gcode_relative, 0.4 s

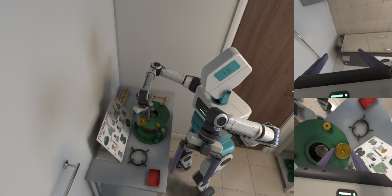R 458 -252 231, -1 0 -100, 99 16 -1, 70. L 551 342 618, 48 28 -83, -76 60 -24, 128. Base. Camera 878 569 1398, -33 -62 -71, -90 44 4

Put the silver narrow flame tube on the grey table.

T1 G91 G1 X-4.5 Y-2.5 Z16.9
